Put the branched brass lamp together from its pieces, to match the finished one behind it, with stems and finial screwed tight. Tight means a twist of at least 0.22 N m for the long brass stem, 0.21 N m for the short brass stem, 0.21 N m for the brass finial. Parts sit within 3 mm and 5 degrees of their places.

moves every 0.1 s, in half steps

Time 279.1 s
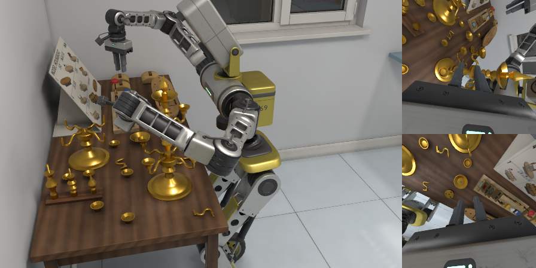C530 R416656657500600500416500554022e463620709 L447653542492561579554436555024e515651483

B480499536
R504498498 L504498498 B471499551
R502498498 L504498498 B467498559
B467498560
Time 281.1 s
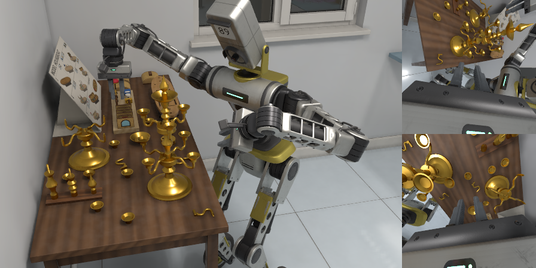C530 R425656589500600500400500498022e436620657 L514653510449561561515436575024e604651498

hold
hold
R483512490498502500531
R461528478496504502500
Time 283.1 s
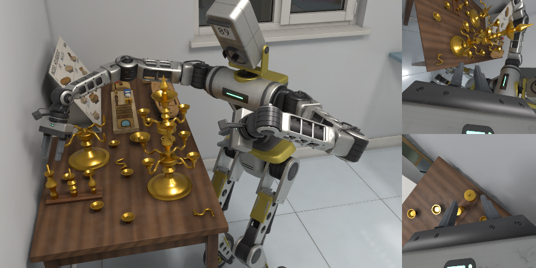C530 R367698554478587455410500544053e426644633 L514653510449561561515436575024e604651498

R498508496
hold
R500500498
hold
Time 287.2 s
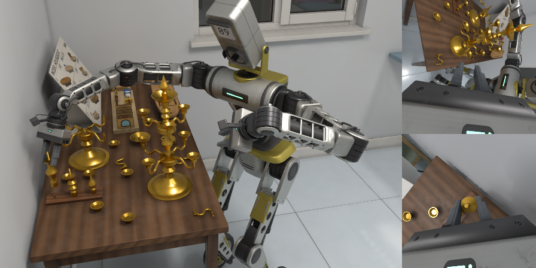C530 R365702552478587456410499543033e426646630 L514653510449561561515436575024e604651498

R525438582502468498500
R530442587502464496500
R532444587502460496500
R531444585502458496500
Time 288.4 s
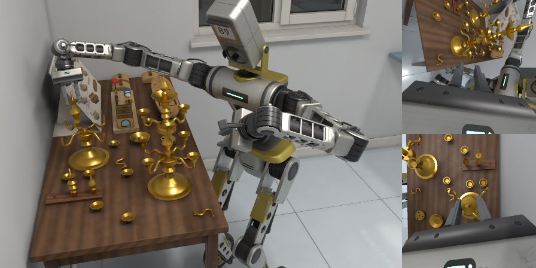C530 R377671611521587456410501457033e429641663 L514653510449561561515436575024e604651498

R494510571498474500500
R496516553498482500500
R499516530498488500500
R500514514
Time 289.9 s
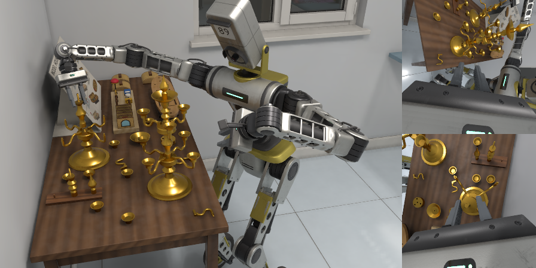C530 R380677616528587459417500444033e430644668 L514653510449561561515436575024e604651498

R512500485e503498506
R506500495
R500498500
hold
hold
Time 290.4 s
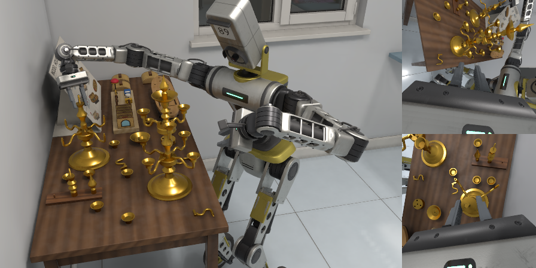C530 R381677615528587459417500445033e430644668 L514653510449561561515436575024e604651498

hold
R502500502
R502502502
R500510502
R500516500
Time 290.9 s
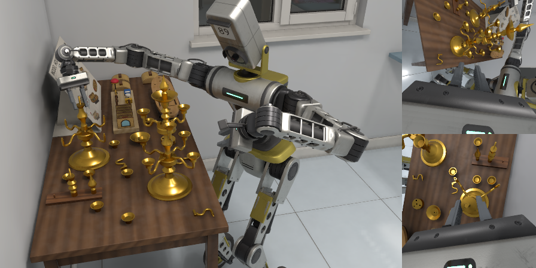C530 R381679615528587459417500445033e430645669 L514653510449561561515436575024e604651498

R500512500
hold
hold
R502502500500498500519
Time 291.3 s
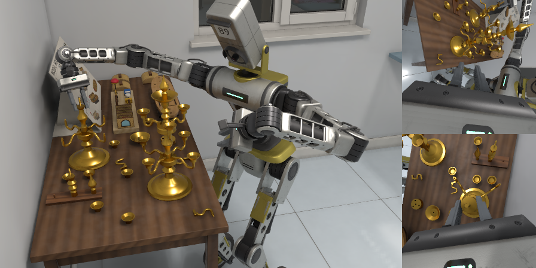C530 R381680615527587458417500444033e430645669 L514653510449561561515436575024e604651498

hold
R500502500500500500500
hold
R500502502502500502500
R498502502513500509500
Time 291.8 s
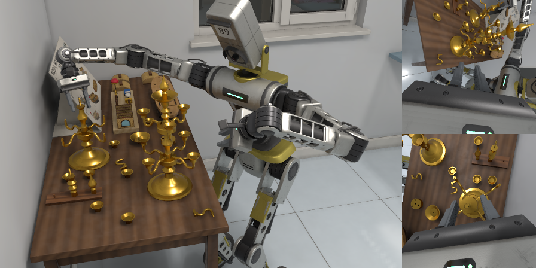C530 R382681615527587459417500444052e430645670 L514653510449561561515436575024e604651498

R496500502524500515500
R498500500528500519500
R498500502528500519500
R496500504528500519500
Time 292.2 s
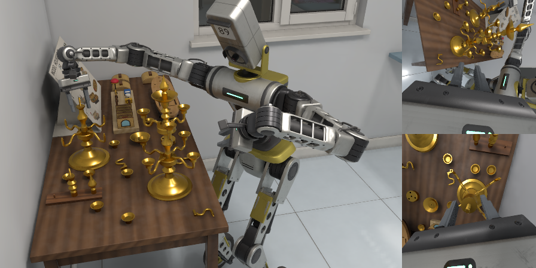C530 R381681616516596476417500444052e430643669 L514653510449561561515436575024e604651498

R496500502528500519500
R498500502530500519500
R498498502528500519500
R498498502517500512500
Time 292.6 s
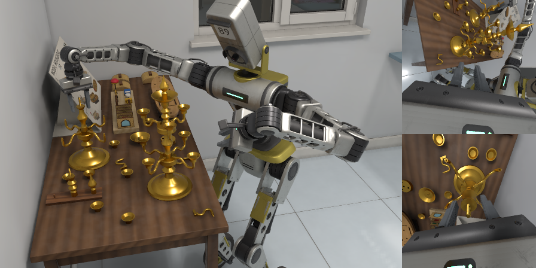C530 R380681616501600498417500444052e430641667 L514653510449561561515436575024e604651498

hold
hold
R500500500500542500460
R500500500500584500460e500494498
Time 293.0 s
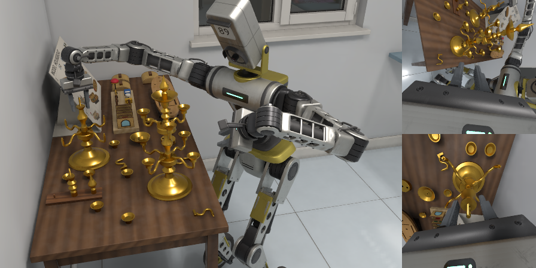C530 R380680616500600501411500454033e430640667 L514653510449561561515436575024e604651498

R498500498498602500467
R498500498498602500500
R498500498500602500500
R500500500500602500500e502494502
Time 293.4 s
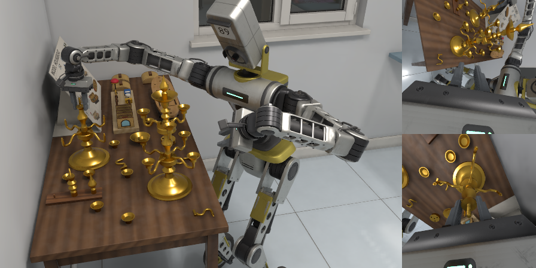C530 R380681616500600500402500518033e430640667 L514653510449561561515436575024e604651498

R500500500500604500500
R500500498500604500500
R500500498500602500500
R500500498500602500500
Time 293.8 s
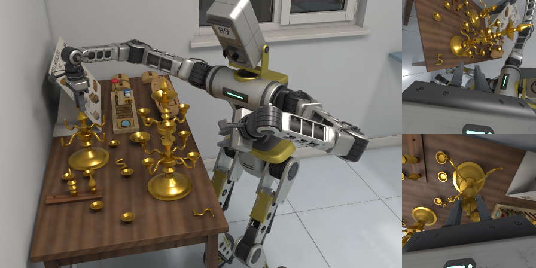C530 R380681616500600500449500586033e430639667 L514653510449561561515436575024e604651498

R500500498500602500500e502494500
R500500498500602500500
R500500498500602500500
R500500498500604500500
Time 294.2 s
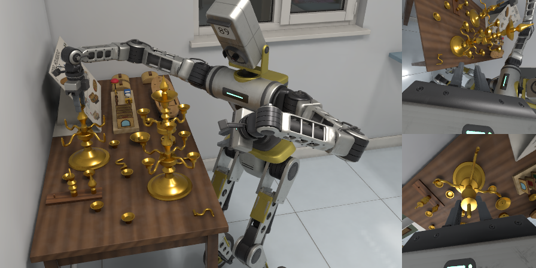C530 R380681616500600500522500597033e430639667 L514653510449561561515436575024e604651498

R500500498500604500500
R500502498500602500500e502494500
R500502498500602500500
R500502498500602500500
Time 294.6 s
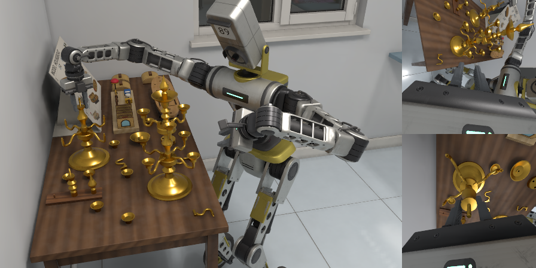C530 R380681616500600500584500555033e431638667 L514653510449561561515436575024e604651498

R500502498500602500500
R500502498500602500500
R500502498500602500500
R498502498500596500500e502492500
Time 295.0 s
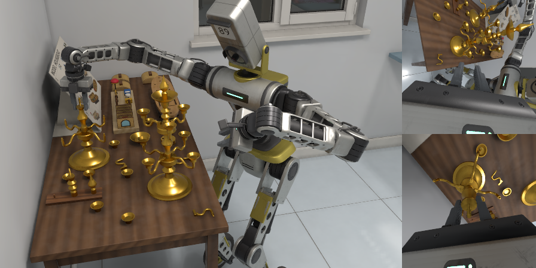C530 R380681616500600500598500482033e431638667 L514653510449561561515436575024e604651498

R498500498500560500500
R498500498500522500500
hold
hold
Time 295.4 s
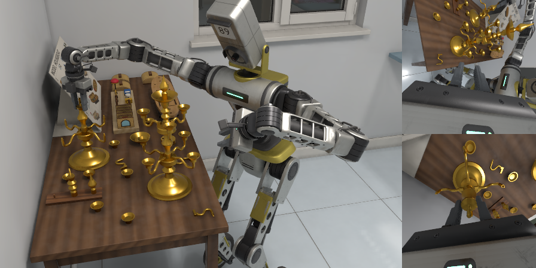C530 R380681616500600500590500456033e431637667 L514653510449561561515436575024e604651498

R500500498500456500510
R500500498500410500500
R500502500502392500500
R500500502500392500500
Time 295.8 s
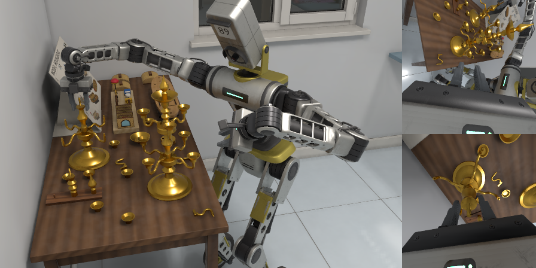C530 R380681616500600500600500497043e430638667 L514653510449561561515436575024e604651498

R500500502500392500500
R500500500500392500500e500496498
R500502500500392500500
R500500498500392500500
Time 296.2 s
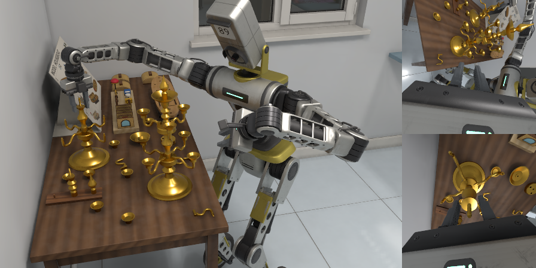C530 R380681616500600500572500570043e430638667 L514653510449561561515436575024e604651498

R500500500500392500500
R498500500500392500500
R500500502500392500500
R500500500500390500500e500500500
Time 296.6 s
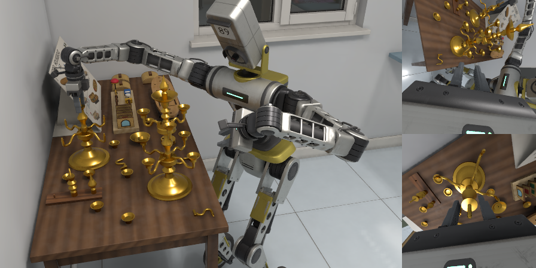C530 R380681616500600500490500599043e430639667 L514653510449561561515436575024e604651498

R500500500500390500500
R500500500500392500500
R500500500500392500500
R500500500500392500500e502496502
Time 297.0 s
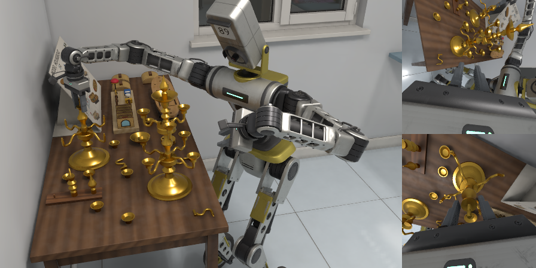C530 R380681616500600500421500561043e430640667 L514653510449561561515436575024e604651498

R500500500500392500500
R500500500500392500500
R500500500500392500500
R500500500500392500500
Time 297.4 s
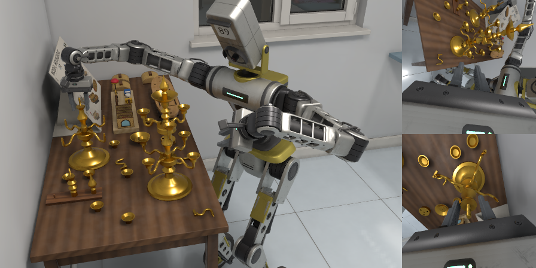C530 R380681616500600500401500486043e430640667 L514653510449561561515436575024e604651498

R500500500500392500500
R500500500500392500500
R500500500500392500500e500496500
R500500500500392500500
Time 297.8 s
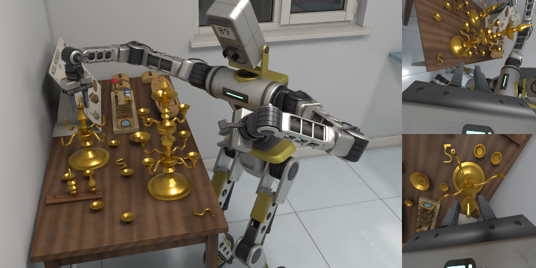C530 R380681616500600500442500419043e430641667 L514653510449561561515436575024e604651498

R500500500500392500500
R500500500502392500500
R500500500500392500500
R500500500500398500500
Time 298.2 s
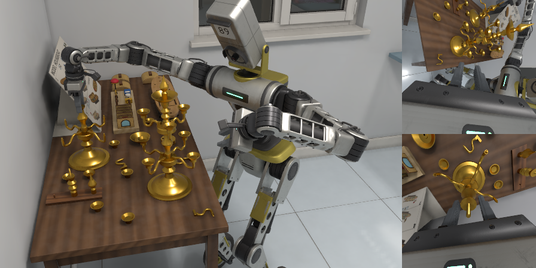C530 R380681616500600500518500402043e430641667 L514653510449561561515436575024e604651498

R500500500500436500500
R500500500500476500500
hold
hold
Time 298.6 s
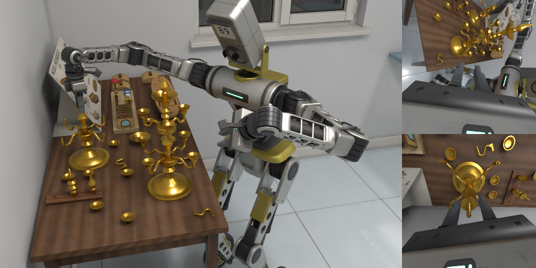C530 R380681616500600500545500411043e430642667 L514653510449561561515436575024e604651498

R500500500500546500460e502492500
R500500500500590500460
R500500500500608500467
R500500498500608500500
